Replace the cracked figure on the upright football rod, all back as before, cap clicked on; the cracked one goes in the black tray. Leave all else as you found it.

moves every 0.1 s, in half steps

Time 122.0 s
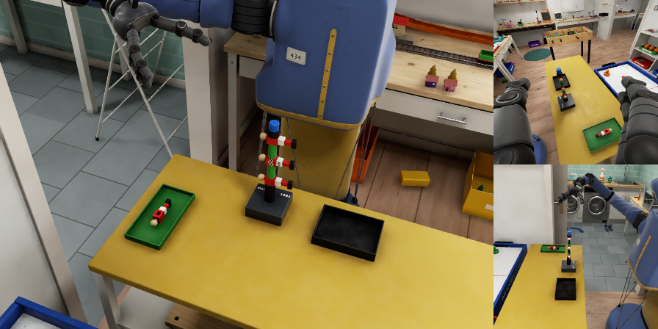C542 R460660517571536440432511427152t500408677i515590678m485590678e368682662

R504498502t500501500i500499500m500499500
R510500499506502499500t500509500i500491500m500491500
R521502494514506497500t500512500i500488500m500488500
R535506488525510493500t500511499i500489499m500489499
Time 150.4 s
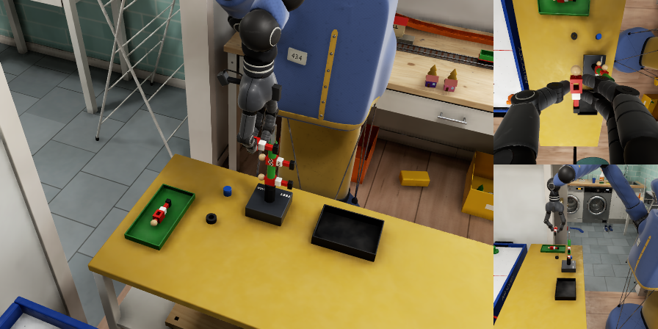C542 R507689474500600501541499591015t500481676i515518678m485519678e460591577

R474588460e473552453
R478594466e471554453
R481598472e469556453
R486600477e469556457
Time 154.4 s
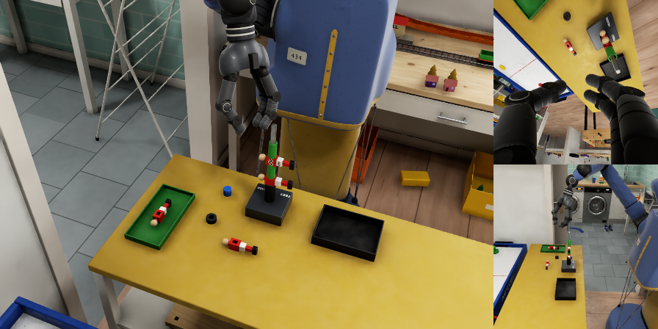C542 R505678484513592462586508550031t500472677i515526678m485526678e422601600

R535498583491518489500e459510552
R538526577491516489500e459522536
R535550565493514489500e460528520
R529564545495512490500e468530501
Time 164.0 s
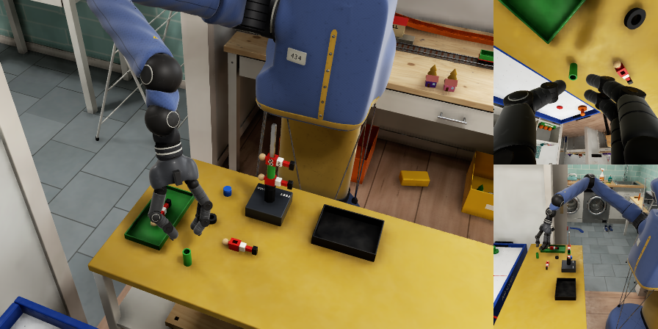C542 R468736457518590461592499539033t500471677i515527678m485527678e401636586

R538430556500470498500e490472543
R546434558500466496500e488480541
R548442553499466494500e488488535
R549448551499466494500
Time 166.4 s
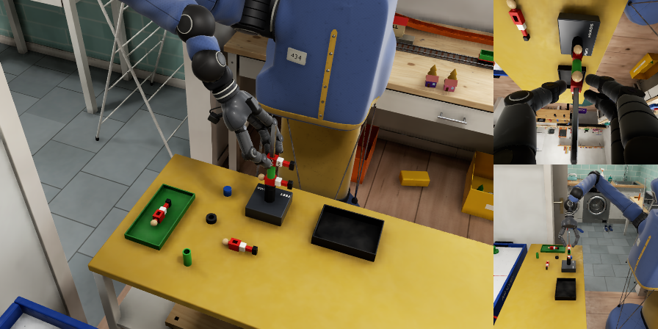C542 R517714495554581479536500593030t500473676i515526678m485526678e397632597

R510508501
hold
hold
Rt500504500i500495500m500496500
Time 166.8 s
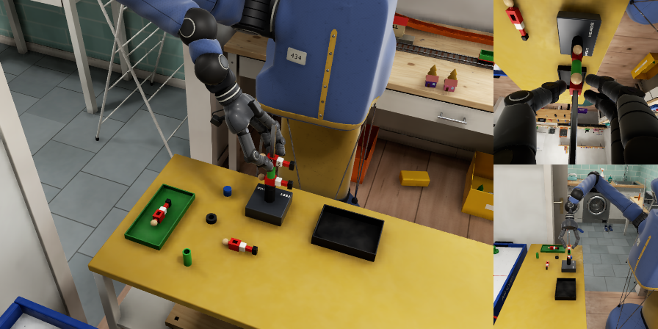C542 R518716495554581479536500593030t500473676i515526678m485526678e397633596

Rt500505500m500495500
Ri500495500
Rt500505500i500495500m500495500
Rt500502499i500498499m500499499
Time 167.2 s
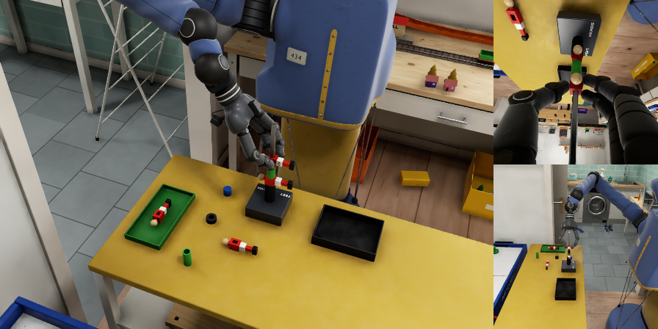C542 R518716495554581479536500593019t500479676i515520678m485520678e397633596

Rt500510497i500492498m500493498
Rt500515494i500488496m500488496
Rt500517493i500486495m500486495
Rt500515494m500488496
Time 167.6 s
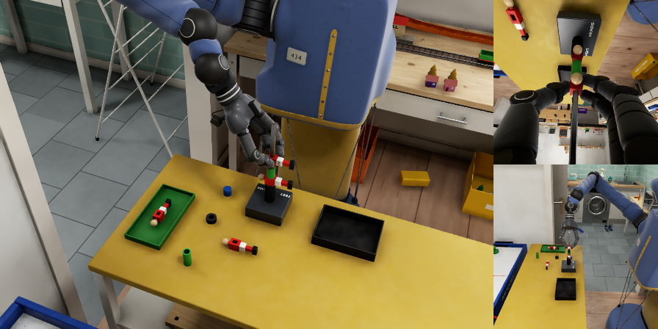C542 R518716495554581479536500593014t500481676i515518678m485518677e397633596

hold
Rt500514495i500488496
R502494500t500513495i500489496m500490497
R502482500t500512495e503490506
R504466502
R504454502t500511496i500490497
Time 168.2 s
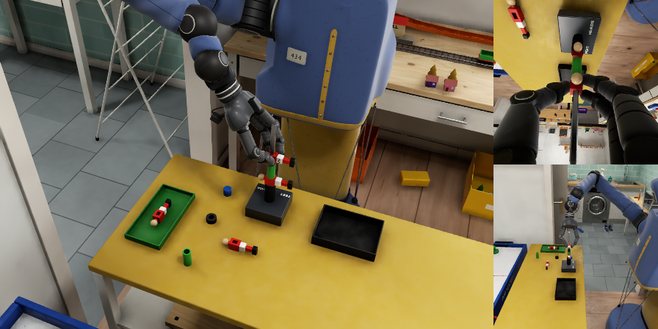C542 R518712495554581479536500593015t500481676i515518678m485519678e398630597

R502452500m500491497
R502452500t500511496
R504450500t500510496
R504448500i500491496e507480513
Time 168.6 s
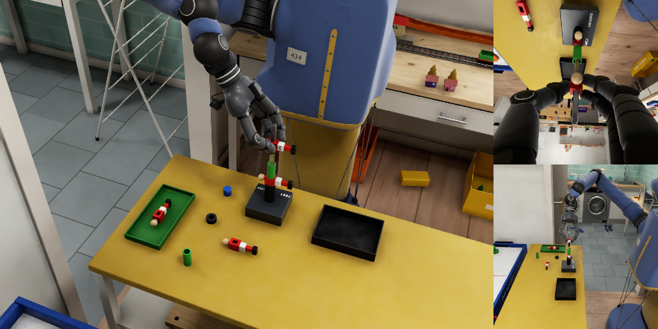C542 R518702495554581479536500593015t500481676i515518678m485519678e399627599

R502450502m500492497e508478515
R502452502t500509497i500491497
R502450500
R502450500t500510496i500491497m500491497
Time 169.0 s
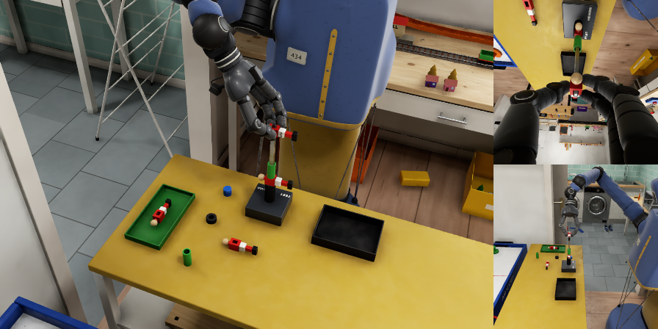C542 R518692495554581479536500593015t500481676i515518678m485519678e401622602

R504450500
R504456500
R502464500e507486509
R502478502
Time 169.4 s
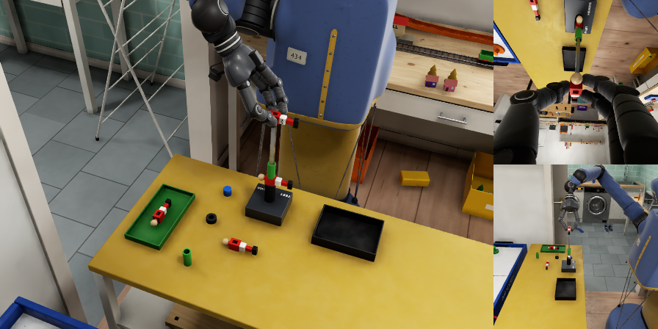C542 R518682495554581479536500593015t500481676i515518678m485519678e403619604

hold
hold
hold
hold
